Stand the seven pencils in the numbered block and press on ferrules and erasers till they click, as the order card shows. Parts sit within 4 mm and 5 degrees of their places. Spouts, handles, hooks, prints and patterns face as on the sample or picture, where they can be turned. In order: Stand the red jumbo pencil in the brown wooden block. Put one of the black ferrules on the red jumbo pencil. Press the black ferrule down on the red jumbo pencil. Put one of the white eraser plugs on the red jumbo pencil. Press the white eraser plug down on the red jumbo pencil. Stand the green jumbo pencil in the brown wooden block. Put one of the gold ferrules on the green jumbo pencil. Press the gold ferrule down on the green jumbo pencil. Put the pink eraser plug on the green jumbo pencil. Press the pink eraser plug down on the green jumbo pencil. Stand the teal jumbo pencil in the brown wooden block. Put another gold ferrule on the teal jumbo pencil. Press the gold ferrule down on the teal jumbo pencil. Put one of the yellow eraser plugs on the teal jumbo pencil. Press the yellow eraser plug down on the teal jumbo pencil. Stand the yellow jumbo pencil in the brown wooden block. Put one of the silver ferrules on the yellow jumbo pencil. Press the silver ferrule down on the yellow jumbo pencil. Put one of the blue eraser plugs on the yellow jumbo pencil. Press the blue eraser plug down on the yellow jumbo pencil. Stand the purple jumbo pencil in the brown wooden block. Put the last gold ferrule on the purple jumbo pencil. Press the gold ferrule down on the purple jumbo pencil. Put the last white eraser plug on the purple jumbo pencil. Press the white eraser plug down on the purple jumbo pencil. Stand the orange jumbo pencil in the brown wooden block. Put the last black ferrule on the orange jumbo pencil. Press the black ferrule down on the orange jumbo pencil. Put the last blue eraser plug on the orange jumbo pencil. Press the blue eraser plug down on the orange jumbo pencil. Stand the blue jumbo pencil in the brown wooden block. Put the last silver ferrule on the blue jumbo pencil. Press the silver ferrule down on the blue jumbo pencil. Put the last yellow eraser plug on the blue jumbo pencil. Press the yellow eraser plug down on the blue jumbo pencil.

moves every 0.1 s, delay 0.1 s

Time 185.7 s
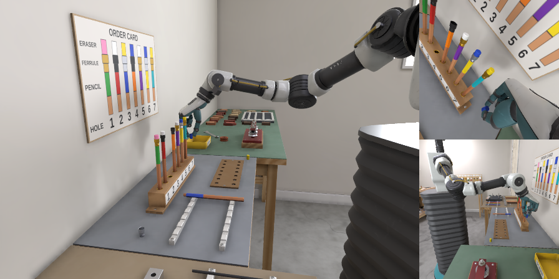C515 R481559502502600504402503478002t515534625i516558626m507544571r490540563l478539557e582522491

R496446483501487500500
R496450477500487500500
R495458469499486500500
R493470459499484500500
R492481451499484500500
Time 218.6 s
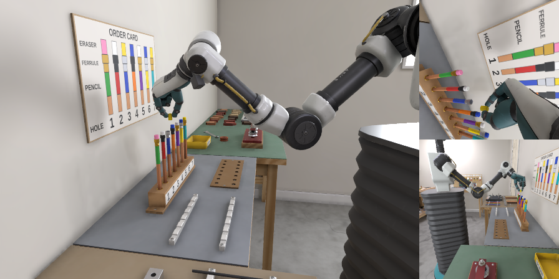C515 R469533444498584553400501495002t515534624i516558626m507543571r490540563l478540557e556539421

R499507496
hold
hold
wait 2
R502499499
R503499499
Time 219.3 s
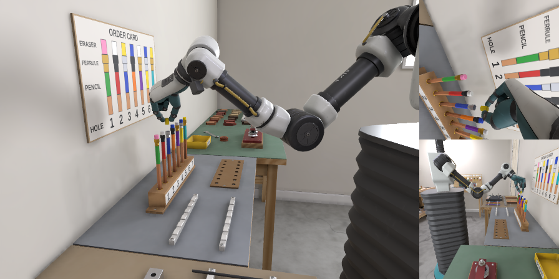C515 R468536443496585553400500493002t515534624i516558626m507543571r490540563l478540557e557540420

R503498499
hold
hold
hold
R501504499
R501509499
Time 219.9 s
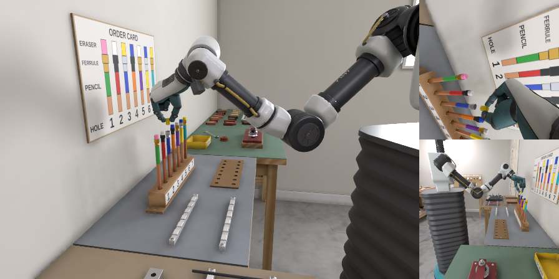C515 R469536443496585553400500493002t515534624i516558626m507543571r490540563l478540557e557540420

R501511499
R501508499
R501506499
R502505499
hold
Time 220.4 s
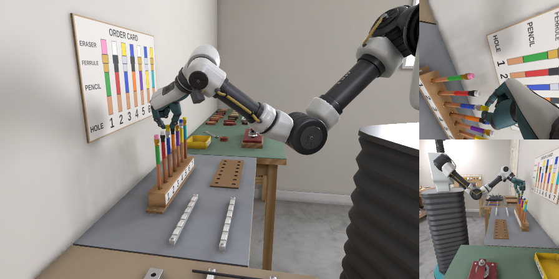C515 R468541443496585553400500493002t515534624i516558626m507543571r490540563l478540557e560542420

R501500499
hold
R501498499
Rm500500499r500500499
Rt500501500i500499500
Rt500499500i500501500m500500501r500500501
Rt500497500i500503500m500500501r500500501
R502498499t500496500i500504500
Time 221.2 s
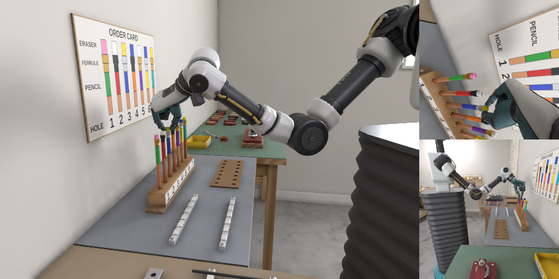C515 R468543443496585553400500493003t515533625i516558626m507544571r490540563l478540557e560543420

R502496499499500500500
R502493500498500500500t500499500i499503500m500500501r500500501l500500501
R501489501494500499500t500501500m500500502r500500502
R501488501489500499500l500500502
R500489503484500499500
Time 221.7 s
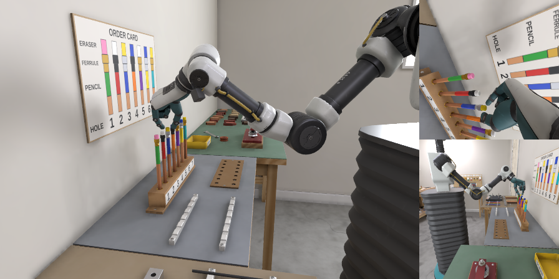C515 R469541443497587549400500493008t515530625i515562626m507544573r490540565l478540558e559541422

R500492504482500499500t500506500i501493500m499500501l501499502
R500495503485500499500
R501497501487500499500t500506500i501493500
R501498500489500499500t500505499i501493499
R501498500489500500500t500505500i501494499
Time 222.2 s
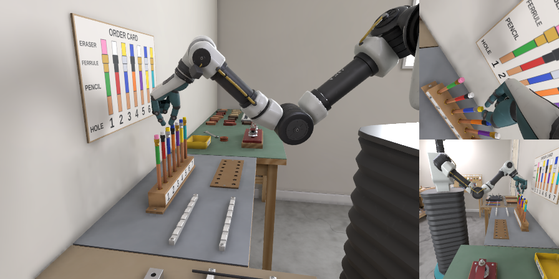C515 R468538444499597524400500493000t515536625i516556626m506544574r491540566l479539560e556538433

R501499501486500499500t500505500
R502500502484500499500t500504500
R502500502489500499500t500504499i500495499l500500499
R501500500t501504498i501494498m500500497r500500498l500500498
R500504498t500504498r500500497l500500497
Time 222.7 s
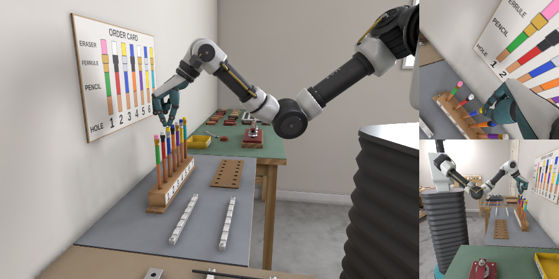C515 R468539444500600501400500493000t515541625i517553626m506544574r491540566l479539560e557537445

R501509498i501494498m501500497
R502515499m501500497r499500497l500500498
R502522500t501508498i501492498m500500497l500501498
R502525500m500500497r500500497l501501498
R501527501m500500497l501501498
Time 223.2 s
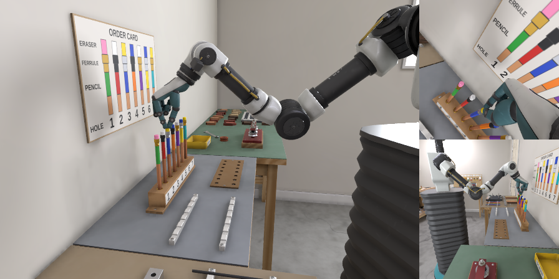C515 R468541443497600500400497493000t515540624i517550625m507544569r490540562l479539556e558538445

R500520500t501506499i501496499r500501498l500501498
R500513500t501505499i500497499m500500501r500501500l499500500
R500511499m500500503r500501502l500500502
R501512499500500498500t501507498i501494498m500500502
Rt501505499i501497499m500500501
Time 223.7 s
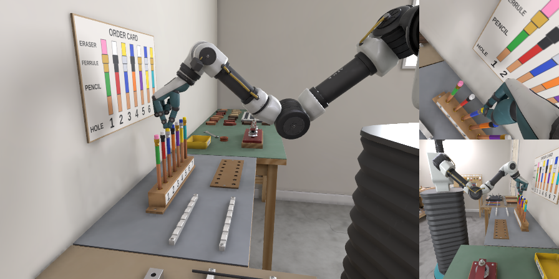C515 R468541444498600500400499493000t514540625i517550625m506544568r490541560l478540555e557538445

hold
R501511499t501504499m500500502r500499502l500499501
R501504499i500498499m500500503l500499502
R501497499
R505489498t501503499i500499500m500500502r500500502
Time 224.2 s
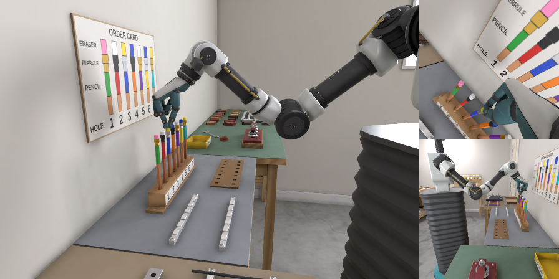C515 R468540444499600500400499493000t515540625i517550625m506544571r490540563l478539557e558538445

R512482496i500501500m500500502l501500501
R524480494t501505499i500499500
R535484492t501508498i501495498
R540488492t501502499i500502500
R538489493t500488500i498513501r500500501l500500501
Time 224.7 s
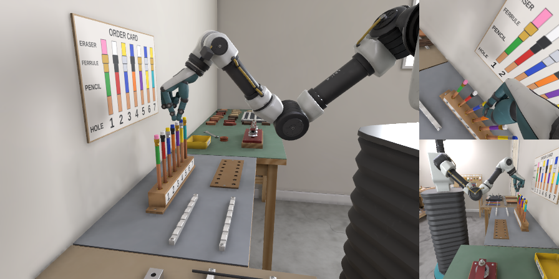C515 R477534442499600500400499493000t515540625i517551626m506544574r491540565l479539559e560539447

R529491494t500480500i498521500m500500501
R519494495t500480500i498520500
R510496497
hold
hold
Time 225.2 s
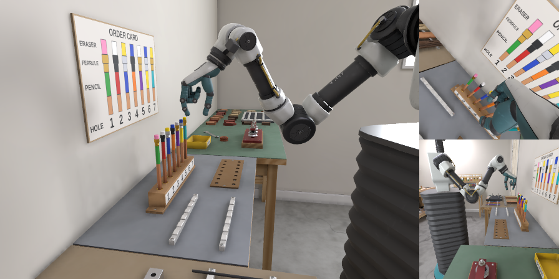C515 R490530440499600500400499493023t515521625i515573626m506544574r491540566l479539559e565543451

hold
hold
hold
hold
hold
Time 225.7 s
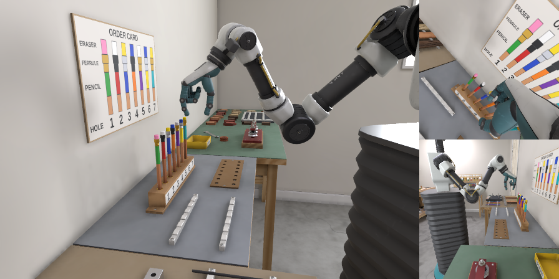C515 R490530440500600500400500493025t515519624i515575626m506544574r491540566l479539560e565542451

hold
hold
hold
hold
hold
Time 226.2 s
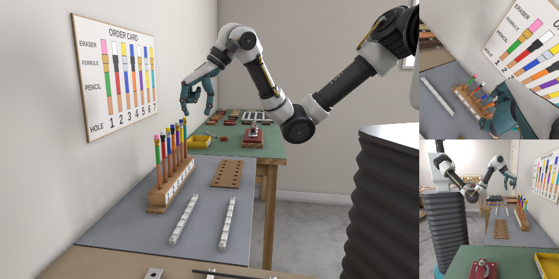C515 R490530440500600500400500493025t515519624i515575626m506544574r491540566l479539560e565542451

hold
hold
hold
hold
hold
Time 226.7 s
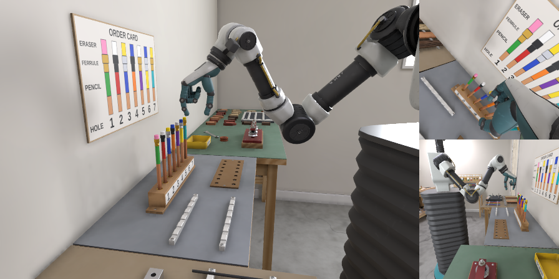C515 R490530440500600500400500493025t515519624i515575626m506544574r491540566l479539560e565542451

done
